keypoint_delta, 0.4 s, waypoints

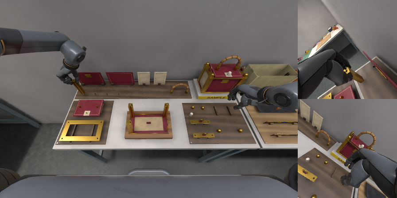R 400 477 314, 0 100 0, -1 0 100, 32, tips 17 22 123, 26 71 125, 6 71 124, -13 40 66. L -425 510 480, 0 100 0, 100 0 0, 15, tips 17 -32 123, 25 -63 125, 6 -63 125, -13 -40 59. Base. Head 0 55. Camera 1405, 0 82 57, 100 0 0

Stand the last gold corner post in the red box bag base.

R500500499500500497500500506t500500500i500501500m500500500r500501499 L547429476486501498515501504t502482494i499509497m500509496r500499498 B500500500 E501500
